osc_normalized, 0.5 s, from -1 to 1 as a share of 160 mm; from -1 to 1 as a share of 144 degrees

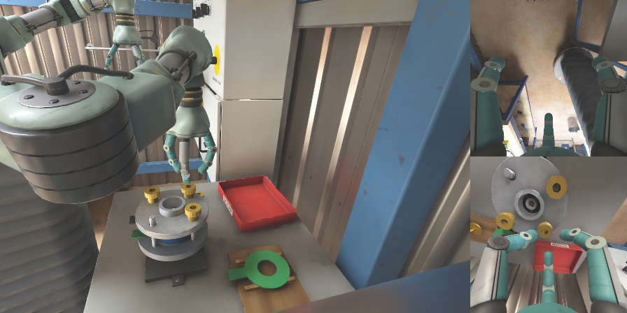R 421 -332 192, 0 1 -100, 53 85 0, 42, tips 0 -29 146, 25 14 146, -25 14 146. L 438 220 329, 0 0 -100, 21 -98 0, 142, tips 0 82 147, 71 -41 147, -71 -41 147. Base. Camera 235 -782 462, 51 74 -43, 84 -54 5

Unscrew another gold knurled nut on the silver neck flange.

[-0.004, -0.005, -0.169, 0.000, 0.001, -0.007, 0.41, 0.000, 0.000, 0.000, 0.000, 0.000, 0.000, 0.000, 0.000, 0.000, 0.002, 0.001, -0.001, 0.000, 0.000, 0.000, -1.00, 0.000, 0.000, 0.000, 0.000, 0.000, 0.000, 0.000, 0.000, 0.000, 0.000, 0.000, 0.000]
